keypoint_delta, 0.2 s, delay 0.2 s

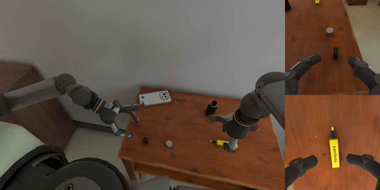R 295 606 278, -3 100 5, 24 -4 97, 45, tips 0 -33 130, 23 98 133, 0 29 130, -23 98 133. L -69 575 322, 79 56 -27, -35 5 -93, 46, tips 0 36 145, 23 -100 132, 0 -27 147, -23 -100 132. Camera 1408, -4 76 65, 100 5 0

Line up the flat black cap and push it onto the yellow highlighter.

R502528503511501500506502492t500502498i500504496m500499500r500504496 L519532490501502506495505491t500494500i500497497m500502500r500497497
